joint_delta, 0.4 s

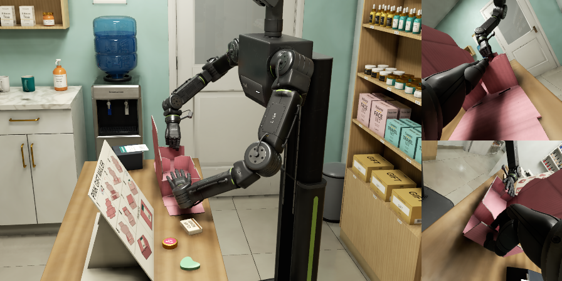R joints 0 69 -33 112 88 -47 -61, 338 -267 80, 0 -3 -100, 21 98 -3, 0, tips 14 27 91, 17 39 90, 6 38 53, -9 35 47, -18 35 43. L joints 26 24 -60 63 127 -60 -101, 377 -1 14, -22 -59 -78, -3 80 -60, 24, tips 42 -88 62, 23 -121 81, 4 -129 86, -15 -122 82, -35 -104 70. Torso joints 887. Base. Camera 802 1561 768, -30 -90 -32, -95 31 1

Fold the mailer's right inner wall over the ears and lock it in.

R523497490526451478563500t502515492i503488490m500499501r500500500l500501500 L503488492474498493507501t500501501m500500500r500500500l500509509 T499
